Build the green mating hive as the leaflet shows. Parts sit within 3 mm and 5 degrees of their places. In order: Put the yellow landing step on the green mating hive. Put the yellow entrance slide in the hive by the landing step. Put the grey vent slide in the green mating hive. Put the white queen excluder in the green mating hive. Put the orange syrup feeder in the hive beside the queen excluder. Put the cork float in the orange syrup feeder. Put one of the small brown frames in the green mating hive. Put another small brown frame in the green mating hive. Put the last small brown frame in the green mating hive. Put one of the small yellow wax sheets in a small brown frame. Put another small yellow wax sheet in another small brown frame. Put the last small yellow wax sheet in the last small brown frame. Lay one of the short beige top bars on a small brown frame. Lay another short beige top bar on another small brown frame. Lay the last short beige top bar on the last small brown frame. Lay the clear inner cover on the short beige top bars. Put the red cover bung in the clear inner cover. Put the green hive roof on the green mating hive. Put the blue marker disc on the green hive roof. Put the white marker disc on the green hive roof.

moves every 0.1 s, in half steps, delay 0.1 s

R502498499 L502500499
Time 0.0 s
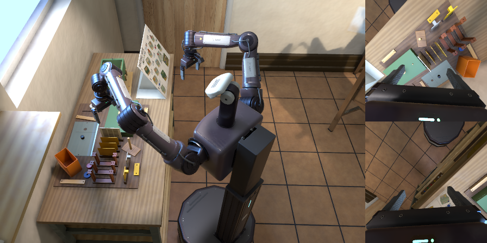C550 R509798592500600500429500430110e578721562 L407781499500600500429500430110e452714437

R502496499 L503496496
R503490496e492492502 L503490496e499494507
R503482496e494482501 L502480499e498484508
R501472497e492474502 L502472499e498476508
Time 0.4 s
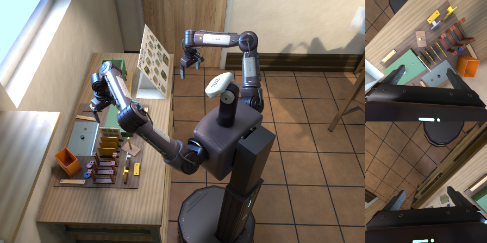C550 R509796592500600500429500430110e578719561 L407779499500600500429500430110e452712437

R502464499e492468502 L503466496e499468507
R502456499e491460500 L503458496e500462509
R504450498e492456498 L501450497e502458512
R503446496e492456498 L502446499e504458516
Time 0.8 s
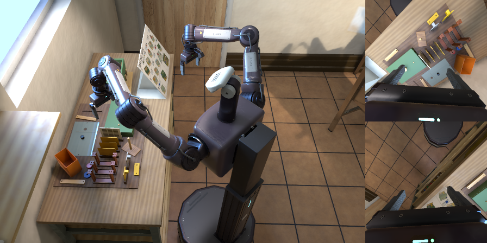C550 R509786592500600500429500430110e578710561 L407770499500600500429500430110e453704437

R501454497e490458499 L504452498e502460512
R501458497e491460500 L504458498e499462510
R502456499e491460500 L501458497e499462510
R502458499e492460502 L501460497e499462510
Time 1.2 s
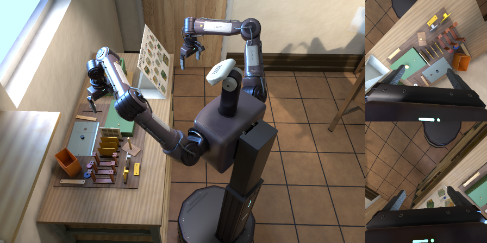C550 R509776592500600500429500430110e578701561 L407760499500600500429500430110e453694438

R501458497e492460502 L504458498e500462509
R503458496e491460500 L504456498e500462509
R504458498e491460500 L504458498e499462510
R502458499e491460500 L503458496e499462510
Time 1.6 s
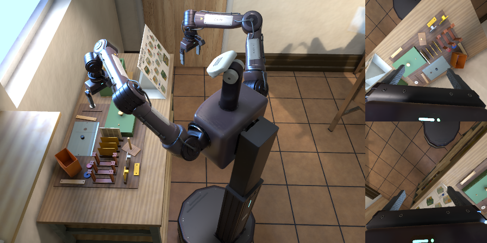C550 R509767592500600500429500430110e578692561 L408751499500600500429500430110e453685438

R501458497e492462502 L501460497e499462510
R501458497e492460502 L501458497e499462510
R504456498e491458500 L503456496e499460510
R504454498e491458500 L504456498e500460509
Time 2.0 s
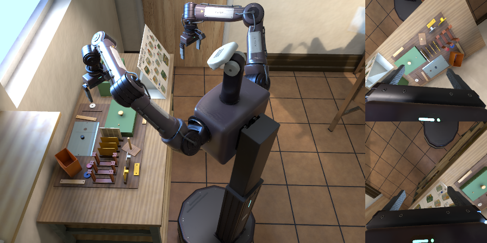C550 R509758592500600500429500430110e578682561 L407741499500600500429500430110e453676438

R503458496e491460500 L504460498e499462510
R501460497e491462500 L503460496e499462510
R501460497e491462500 L501460497e499462510
R501456497e491460500 L502456499e499462512
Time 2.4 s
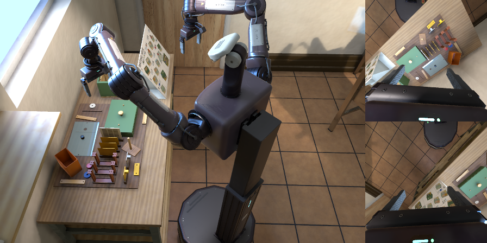C550 R509750592500600500429500430110e578675561 L407733499500600500429500430110e453669438

R502458499e491460500 L504458498e499462510
R504456498e491460500 L504456498e499462510
R503458496e492460502 L503458496e499462510
R503458496e491460500 L503458496e499462510
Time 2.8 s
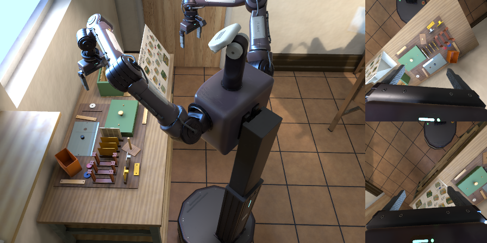C550 R509741592500600500429500430110e578666561 L407724499500600500429500430110e453660438

R504460498e491462500 L503460496e499462510
R501462497e490462503 L503462496e498464508
R501470497e491466505 L503470496e494466506
R502478499e491476505 L502480499e495476507
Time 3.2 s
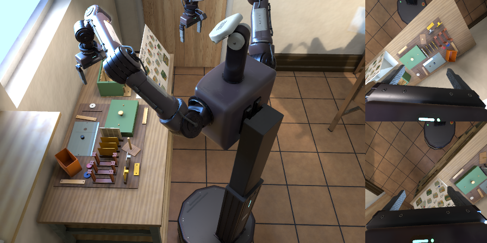C550 R509732592500600500429500430110e578657561 L408716499500600500429500430110e453650437

R504488498e492488502 L502488499e499490510
hold
L503498496
hold
hold
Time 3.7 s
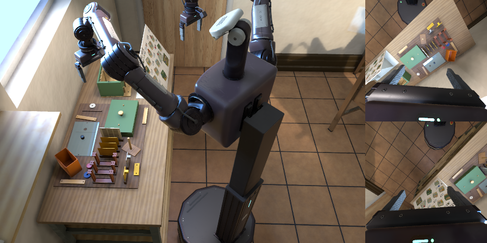C550 R509731592500600500429500430110e578654562 L407714499500600500429500430110e452647437

B500500501
B499498504
B499496509
B498494515
B498493521
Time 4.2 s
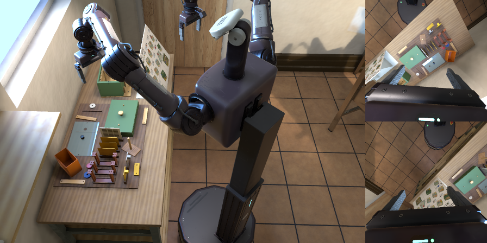C550 R507730592500600500430500428110e577654563 L407714497500600500430500429110e454647435

B497491526
B496488530
B496486535
R504498498 B496485540
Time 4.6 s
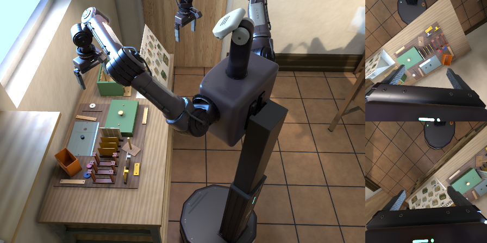C550 R501730590500600500435500424110e573654566 L408714488500600500435500424110e459647430

B495484544
B494481549
B494480553
B494478557
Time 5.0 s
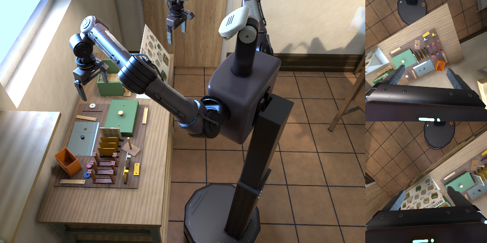C550 R490730586500600500446500416110e564654571 L411714472500600500446500416110e469647422

B494477561
B493475565
B493474568
B493473571
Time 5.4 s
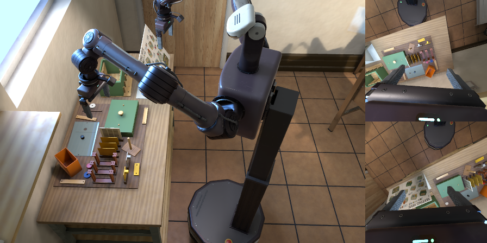C550 R473730575500600500465500406110e547654577 L421714448500600500465500406110e490647410

B493472574
B492471576
B492470578
B492469581
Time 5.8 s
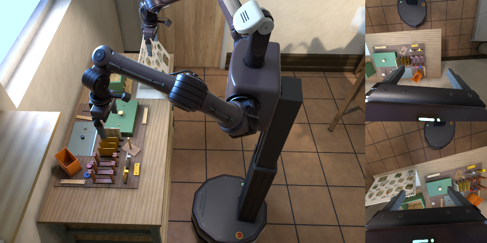C550 R458730561500600500487500401110e530654580 L436714425500600500487500401110e513647403

B492469582
B492468584
B492468585
B492468585
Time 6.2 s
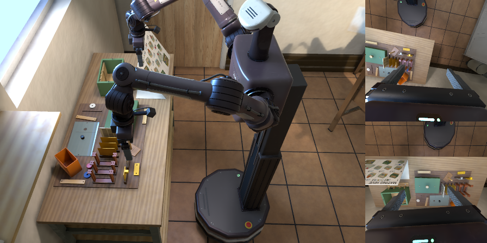C550 R447730544500600500510500400110e515654578 L456714406500600500509500400110e532647402

B492467585
B491467585
B491467586
B492468585
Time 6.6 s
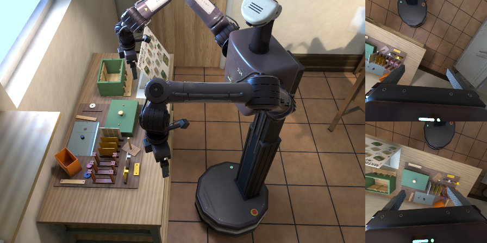C550 R440730521500600500535500406110e496654572 L483714390500600500535500406110e558647406

B492468583
B492469582
B492469581
B493470579
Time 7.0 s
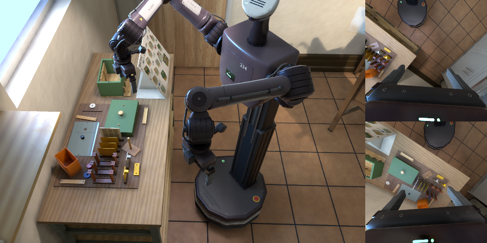C550 R438730495500600500560500420110e476654558 L518714382500600500560500420110e587647420

B492471576
B492472574
B493473571
B493474568
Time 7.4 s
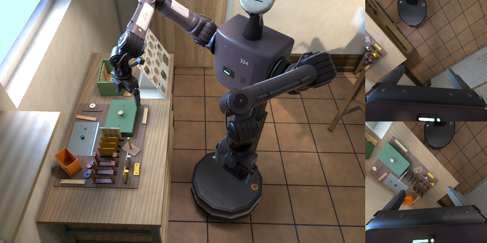C550 R443730474500600500577500436110e465654545 L546714383500600500577500436110e605647436

B493475564
B494477561
B494478557
B494480553
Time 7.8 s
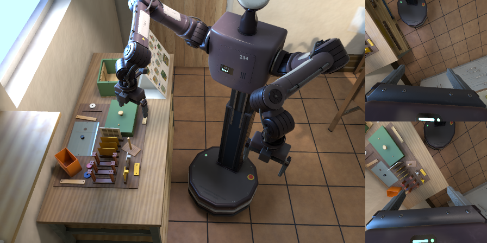C550 R449730460500600500587500451110e460654535 L566714388500600500587500450110e614647447

B494482549
B495484545
B496485540
B496486535
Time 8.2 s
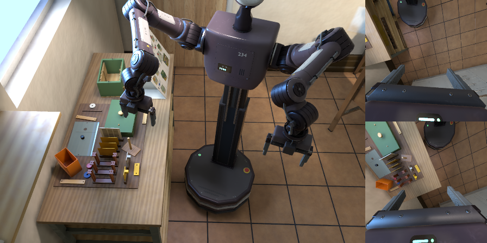C550 R457730447500600500594500466110e455654522 L585714396500600500594500465110e623647464

B497488530
B497491525
B498493520
B498494515
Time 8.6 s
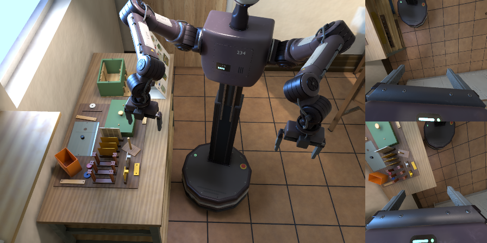C550 R462730442500600500596500473110e454654517 L593714400500600500596500473110e625647470

B499496509
B499499504
hold
hold
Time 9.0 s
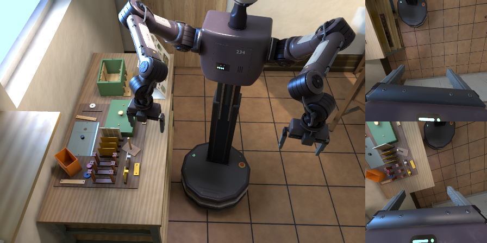C550 R464730440500600500597500477110e454654515 L597714402500600500597500476110e626647473

hold
hold
hold
E496500
E478502
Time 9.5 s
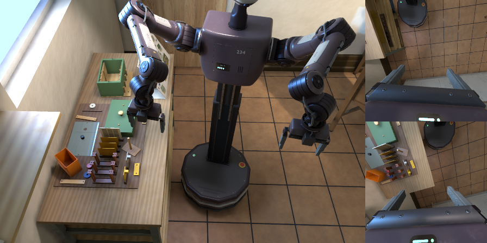C550 R464730440500600500597500476110e454654515 L597714402500600500597500476110e626647473

E450506
E416510
E387513
E365515
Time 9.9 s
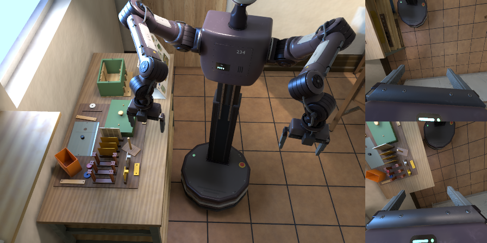C550 R464730440500600500597500476110e454654515 L597714402500600500597500476110e626647473

E353517
E352517
E362516
E384513
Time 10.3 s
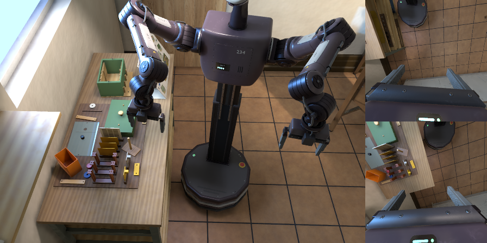C550 R464730440500600500597500476110e454654515 L597714402500600500597500476110e626647473

E414510
E449506
hold
hold
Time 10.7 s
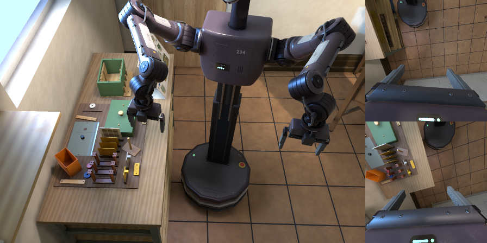C550 R464730440500600500597500476110e454654515 L597714402500600500597500476110e626647473

hold
hold
hold
hold
R497498507500492500500
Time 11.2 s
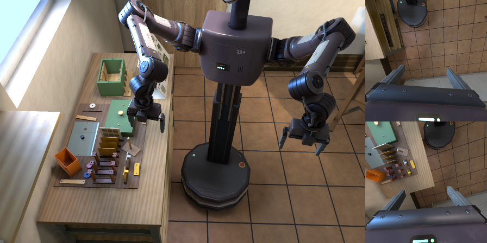C550 R464730440500600500597500476110e454654515 L597714402500600500597500476110e626647473

R492498510500482500495
R488500514500474500500
R484506517502468501492
R479520520502466501500
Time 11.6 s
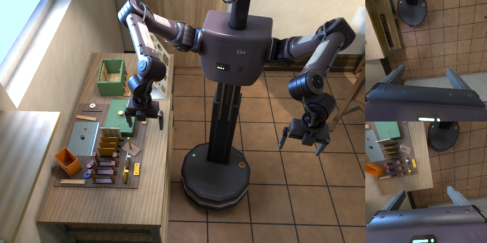C550 R461731442500600501600500495108e453653517 L597714402500600500597500476110e626647473

R478532521502464501493
R482540517502462501500
R486548514502464501500e493510495
R488564514502464501500e484524491
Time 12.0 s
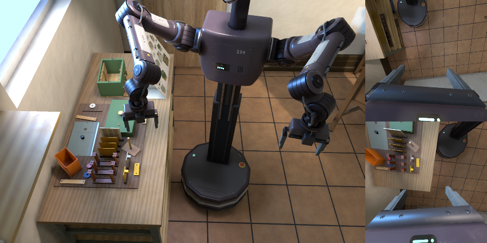C550 R457738445499600502598500520101e450655518 L597714402500600500597500476110e626647473

R485580516501464503496e470544490
R482588517499464502500e461560489
R482590519500462500500e461564489
R482590519502462501500e468562489
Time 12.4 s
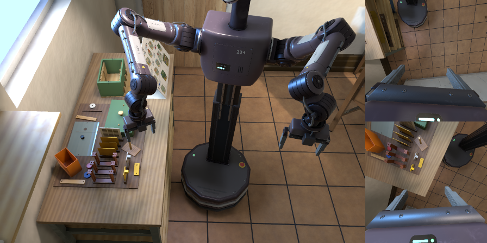C550 R453759448498600503587501549097e442667517 L597714402500600500597500476110e626647473

R482590517501464503497e472564489
R482588517499464502500e476564490
R484588517499464502500e476568495
R484588517501464503500e481568493
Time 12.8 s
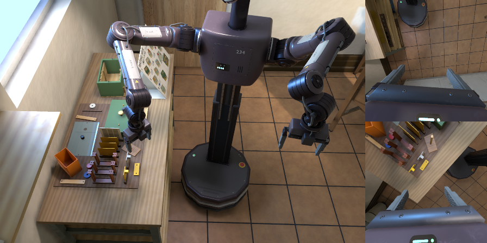C550 R449779451496600502570501571094e435681517 L597714402500600500597500476110e626647473

R482588517501464503496e489562491
R483588515499462502500e489562496
R482588517500462500500e494556493
R482588517502464501500e496556494
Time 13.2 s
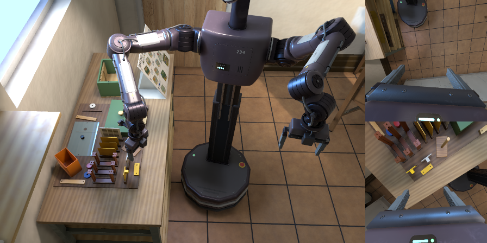C550 R445799454494600502547501588090e433694517 L597714402500600500597500476110e626647473

R483588515501464503497e499560493
R483588515499464502500e503550493 Le487504495
R484586517499464502500e505548493
R485580516499466502500e508546486
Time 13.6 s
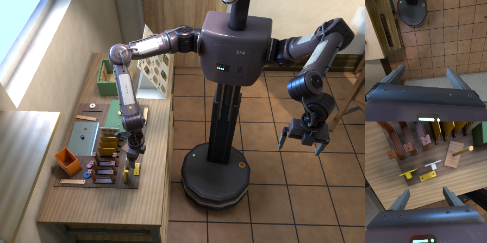C550 R441819457493600501521501598087e432706516 L596714402500600500597500476110e626646473

R488574514499470502500
R490556509499476502500
R493538506500482500497e508530490
R495528507500486500500e506528496
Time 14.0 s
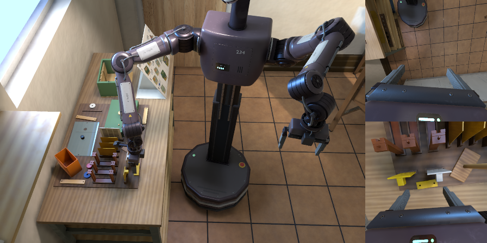C550 R438832459492600500502500600087e434713514 L597714402500600500597500476110e626647473

R497520507499490502500
R500508504
hold
R502498501500500500500
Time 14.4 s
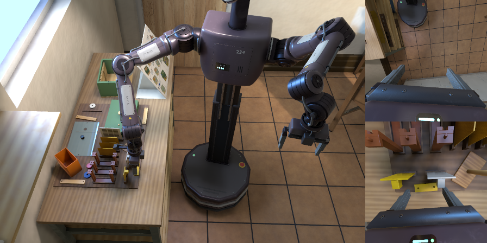C550 R437835460491600499498500600084e434715515 L596714402500600500597500476110e626647473

hold
hold
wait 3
R503496503
hold
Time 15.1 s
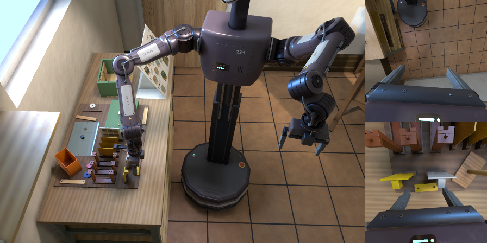C550 R437835460491600500498500600084e434715515 L597714402500600500597500476110e626647473

R503496503
hold
hold
hold
R504510501
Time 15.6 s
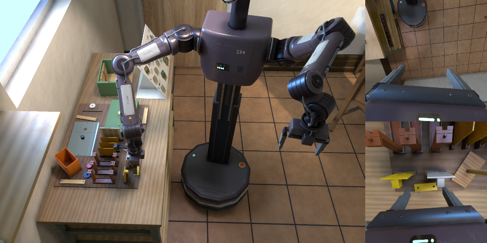C550 R438835460491600500498500600084e434714515 L597714402500600500597500476110e626647473

R504524500
R504528500
R502528501
R501526503
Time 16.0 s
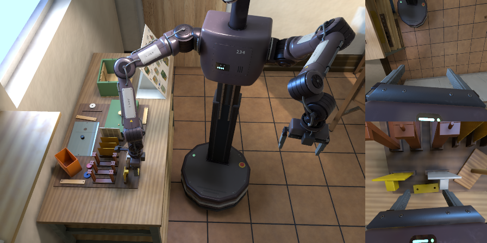C550 R438840460491600500498500600084e435717513 L597714402500600500597500476110e626647473

R503522503
R502510501
hold
R501498503
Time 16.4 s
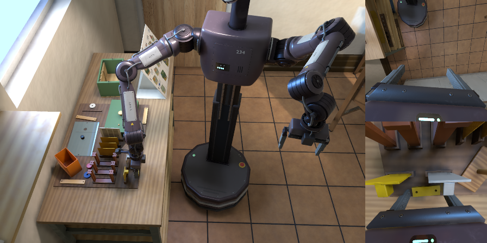C550 R438844460491600500498500600084e437720511 L597714402500600500597500476110e626647473

R503498503500500500479
hold
hold
hold
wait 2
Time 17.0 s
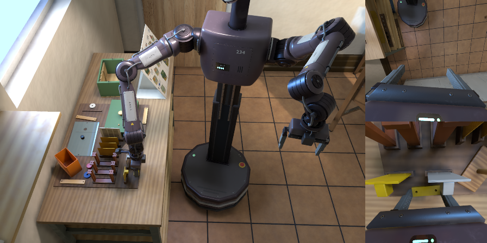C550 R438844460491600500498500600071e437720512 L597714402500600500597500476110e626647473

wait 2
R501474503
R501448503
R502422501
R500404504
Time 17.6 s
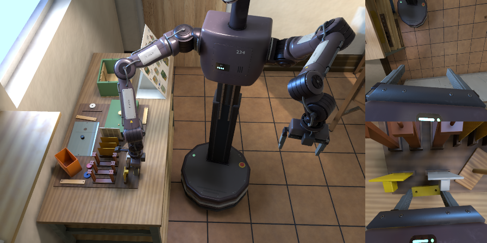C550 R438837460491600500498500600071e434715515 L597714402500600500597500476110e626647473

R499396513e479448530
R498404527
R489436560
R482472594
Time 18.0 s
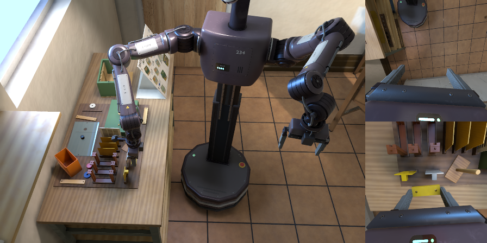C550 R438818462491600499498501600071e430706523 L597714402500600500597500476110e626647473

R479492610
R477494609
R478494608
R480494608
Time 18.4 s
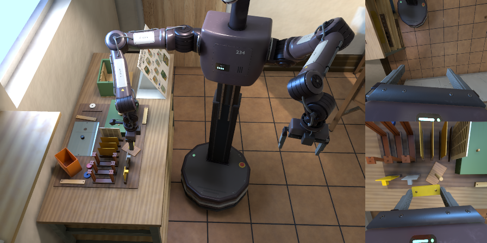C550 R432814487491600499498500600071e426705553 L596714403500600500597500476110e625647473

R480494608
R481494607
R481494607
R480494608e547500603
